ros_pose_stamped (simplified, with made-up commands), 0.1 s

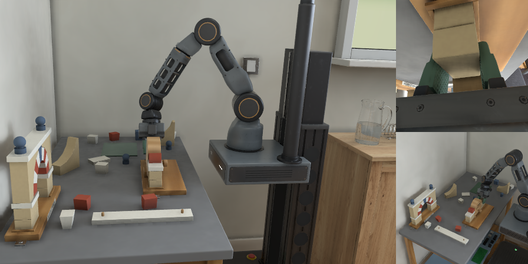R 424 5 72, 0 39 -92, -100 0 0, 40. Base. Camera 504 1375 510, -18 -95 -25, -98 17 5
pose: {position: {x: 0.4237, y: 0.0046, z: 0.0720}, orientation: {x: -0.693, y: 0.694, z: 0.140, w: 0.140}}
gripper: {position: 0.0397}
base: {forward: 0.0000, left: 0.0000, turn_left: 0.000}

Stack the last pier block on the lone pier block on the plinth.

pose: {position: {x: 0.4234, y: 0.0045, z: 0.0714}, orientation: {x: -0.692, y: 0.693, z: 0.139, w: 0.143}}
gripper: {position: 0.0537}
